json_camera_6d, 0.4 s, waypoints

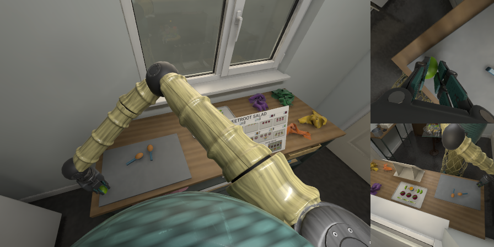R -423 328 721, 1 67 74, 57 -61 55, 21. Base. Head -15 48. Camera 821, 0 -67 -74
{"arm": {"position": [-0.423, 0.328, 0.721], "rotation": [-0.822, -0.418, 0.387, 0.570, -0.614, 0.547], "gripper": 0.021}, "base": [0.000, 0.000, 0.000], "head": [-0.261, 0.838]}

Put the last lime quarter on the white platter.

{"arm": {"position": [-0.399, 0.302, 0.716], "rotation": [-0.819, -0.421, 0.389, 0.573, -0.611, 0.546], "gripper": 0.016}, "base": [0.000, 0.000, 0.000], "head": [-0.261, 0.838]}
